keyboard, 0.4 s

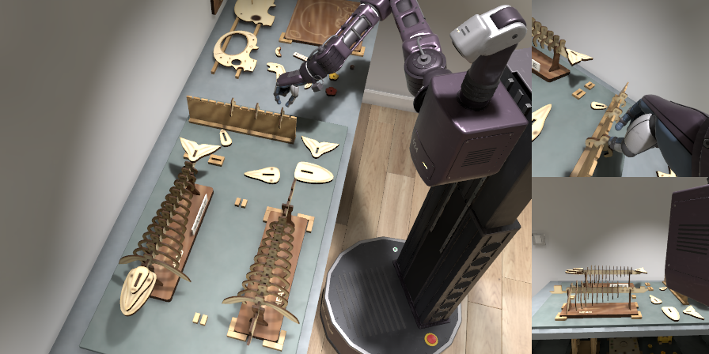R 55 1114 1070, -14 98 -14, -95 -9 31, 5, tips 13 27 104, 13 52 105, 5 36 62, -9 34 55, -18 33 50. Base. Camera 1289, 0 81 58, 100 0 0

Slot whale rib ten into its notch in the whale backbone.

> a1 f20 x1
